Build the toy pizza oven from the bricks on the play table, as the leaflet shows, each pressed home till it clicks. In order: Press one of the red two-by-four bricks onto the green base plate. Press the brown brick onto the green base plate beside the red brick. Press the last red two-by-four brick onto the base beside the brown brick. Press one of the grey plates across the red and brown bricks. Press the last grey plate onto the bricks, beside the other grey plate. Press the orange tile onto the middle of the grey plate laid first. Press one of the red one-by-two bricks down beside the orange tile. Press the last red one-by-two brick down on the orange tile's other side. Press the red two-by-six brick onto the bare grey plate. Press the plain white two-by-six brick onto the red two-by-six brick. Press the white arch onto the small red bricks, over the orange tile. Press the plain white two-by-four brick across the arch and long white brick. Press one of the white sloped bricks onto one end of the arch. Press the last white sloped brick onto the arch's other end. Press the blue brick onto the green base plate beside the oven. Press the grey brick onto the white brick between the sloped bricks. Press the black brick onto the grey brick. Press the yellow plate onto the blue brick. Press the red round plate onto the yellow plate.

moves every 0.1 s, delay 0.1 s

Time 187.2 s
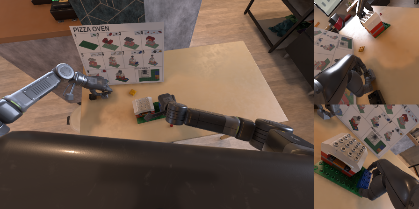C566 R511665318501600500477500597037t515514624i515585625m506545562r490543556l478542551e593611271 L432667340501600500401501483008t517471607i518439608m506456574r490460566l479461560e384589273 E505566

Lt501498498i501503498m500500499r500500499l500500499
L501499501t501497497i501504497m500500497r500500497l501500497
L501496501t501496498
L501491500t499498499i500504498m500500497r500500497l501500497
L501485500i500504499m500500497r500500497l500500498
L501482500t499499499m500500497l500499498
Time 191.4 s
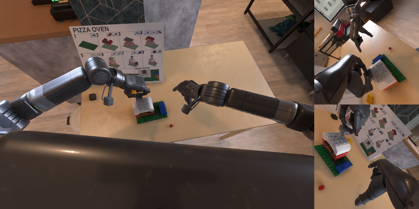C566 R534646322500600500441500581072t515488623i515606624m506544574r490540566l479539560e619586271 L484640323502600502402503482008t518470607i518439609m506456568r490459560l479460555e392595281 E505566

R505505501
hold
hold
hold
hold
R499499500
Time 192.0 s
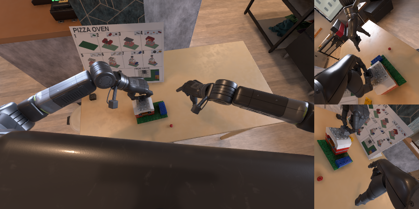C566 R538649323499600500437500578072t515488623i515606624m506544574r490540566l479539560e622584269 L486643322503600502402503482008t518470607i518439609m506456568r490459560l479460555e393597281 E505566

L499500499
R499499500
R499500500500499500500 L499499500
hold
hold
R500499499
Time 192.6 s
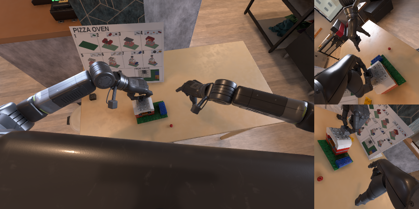C566 R538649323499600500436500577072t515488623i515606624m506544574r490540566l479539560e622584269 L485643322503600502402503482008t518470607i518439609m506456568r490459560l479460555e393597280 E505566

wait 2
L500500498501499500500
L500500497501498500500
L500501498501498500500
R500499500 L500502499
L500503500
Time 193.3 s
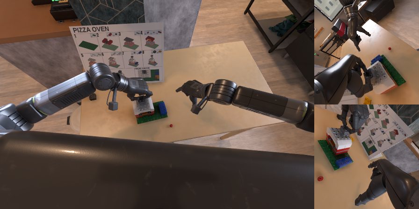C566 R538649323499600500436500577072t515488623i515606624m506544574r490540566l479539560e622584269 L485643322503600503402503480008t518470607i518439609m506456568r490459560l479460555e393597279 E505566

L500504500
hold
hold
hold
Lt499499500i501505498
Li501505497m500500499l500500499
